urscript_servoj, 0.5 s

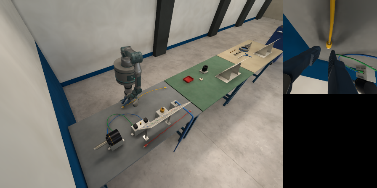R joints 10 66 112 79 -51 -2, 472 -273 45, 3 -78 -63, 100 3 0, 28. Torso joints 369. Base. Camera 1365 -582 1196, -59 36 -72, 50 86 2
servoj([0.1819, 1.1465, 1.9594, 1.3803, -0.8837, -0.0356])
rq_move(174)
set_torso([0.369])
set_base([0.000, 0.000, 0.0000])

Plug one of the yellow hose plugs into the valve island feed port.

servoj([0.1852, 1.2118, 1.9096, 1.3743, -0.8865, -0.0120])
set_base([0.000, 0.000, 0.0001])
